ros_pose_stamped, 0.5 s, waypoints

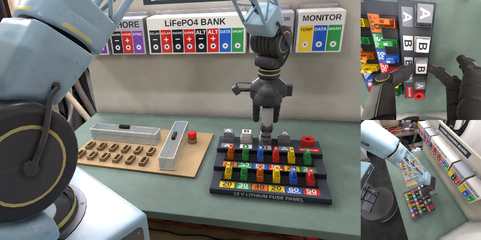R 754 42 91, 5 3 -100, 85 52 6, 27, tips 0 -25 174, 30 95 176, 0 25 178, -30 95 175. Camera -12 -388 527, 63 66 -41, 70 -71 -6
pose: {position: {x: 0.7543, y: 0.0418, z: 0.0911}, orientation: {x: 0.490, y: 0.872, z: 0.025, w: 0.013}}
gripper: {position: 0.0269}
thumb: {thumb_x: 0.0000, thumb_y: -0.0255, thumb_z: 0.1744}
index: {index_x: 0.0303, index_y: 0.0953, index_z: 0.1757}
middle: {middle_x: 0.0000, middle_y: 0.0248, middle_z: 0.1777}
ring: {ring_x: -0.0303, ring_y: 0.0953, ring_z: 0.1754}

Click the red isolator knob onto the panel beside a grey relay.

pose: {position: {x: 0.7530, y: 0.0459, z: 0.1072}, orientation: {x: 0.490, y: 0.871, z: 0.024, w: 0.014}}
gripper: {position: 0.0313}
thumb: {thumb_x: 0.0000, thumb_y: -0.0285, thumb_z: 0.1755}
index: {index_x: 0.0303, index_y: 0.1159, index_z: 0.1634}
middle: {middle_x: 0.0000, middle_y: 0.0261, middle_z: 0.1778}
ring: {ring_x: -0.0303, ring_y: 0.1199, ring_z: 0.1613}
